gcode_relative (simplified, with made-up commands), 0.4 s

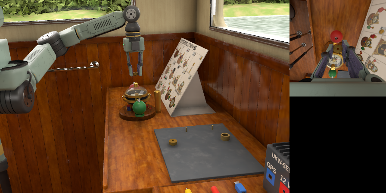R 688 251 980, 0 -1 -100, 100 -2 0, 25. Base. Camera 437 -937 1266, 22 92 -32, 97 -25 -4

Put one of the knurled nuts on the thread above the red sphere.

G91 G1 X-4.4 Y9.8 Z-16.6 A0.2 B-0.2 C1.1 S15.4
